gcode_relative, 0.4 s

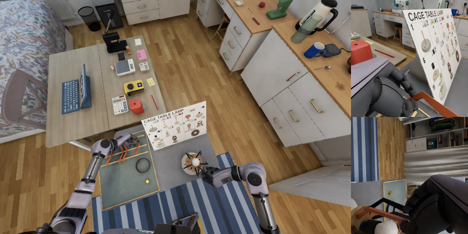R 218 -155 275, 40 57 -72, -80 60 3, 11, tips 14 33 124, 22 60 126, 5 59 125, -12 41 59, -27 39 53. L 346 273 132, -17 -58 -80, -97 24 3, 0, tips 15 -38 124, 21 -56 125, 5 -44 63, -12 -43 56, -28 -40 51. Base. Head 5 69. Camera 216 5 1006, 36 3 -93, 9 -100 0

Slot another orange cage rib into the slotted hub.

T1 G91 G1 X-5.1 Y-15.2 Z40.8 A2.9 B8.7 C-4.7 S14.8
T1 M100 (thumb) 0.5 -0.7 0.7
T1 M100 (index) 0.3 1.4 0.0
T1 M100 (middle) 0.0 1.7 0.0
T1 M100 (ring) 0.2 -0.2 2.8
T1 M100 (little) 0.2 -0.9 2.9
T2 G91 G1 X-3.1 Y-36.1 Z30.9 A-21.3 B18.6 C7.2 S0.0
